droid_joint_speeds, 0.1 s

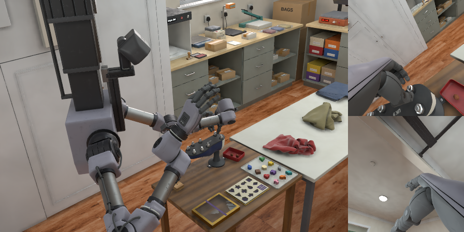R joints 14 71 139 -41 -36 125, 429 -272 720, 91 40 9, 0 -23 97, 96, tips 15 -12 123, 26 105 124, 5 106 125, -16 106 122, -40 102 103. L joints 56 2 40 -34 -110 108, 611 395 204, 0 0 -100, 46 -89 0, 28, tips 15 -26 124, 22 -69 125, 5 -69 125, -11 -40 65, -27 -37 60. Torso joints 470. Base. Camera 178 -1334 1232, 10 88 -46, 99 -15 -7

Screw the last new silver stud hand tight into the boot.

[0.02, -0.07, 0.02, 0.07, 0.03, -0.12, 0.00, 0.000, 0.000, 0.000, 0.000, 0.000, 0.000, 0.000, 0.000, 0.000, 0.000, 0.000, 0.000, 0.000, 0.000, 0.000, 0.23, 0.01, -0.58, 0.16, 0.09, 0.49, 0.82, 0.009, -0.044, -0.008, 0.000, 0.027, -0.006, 0.000, 0.018, -0.006, 0.000, 0.002, -0.020, 0.001, 0.005, -0.017, 0.000, 0.000, 0.000, 0.00]
